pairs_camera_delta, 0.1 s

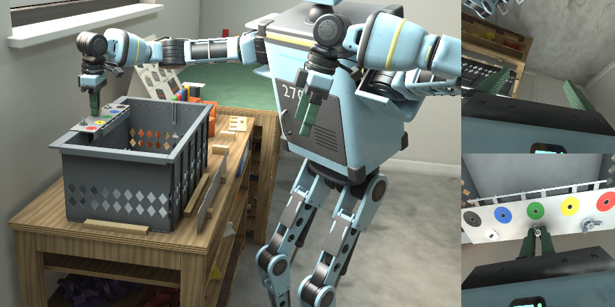R -424 -133 1541, -5 93 36, -5 36 -93, 12. L 162 -71 1106, -26 90 35, -3 35 -93, 110. Base. Camera 703, 5 -93 -36

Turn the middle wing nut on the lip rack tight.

R: position x=+2 y=+0 z=-2 rotation rx=-1.6 ry=+28.0 rz=+10.7 grip=-5 | L: position x=+1 y=+0 z=+0 | base forward=+0 left=+0 turn_left=+0.0
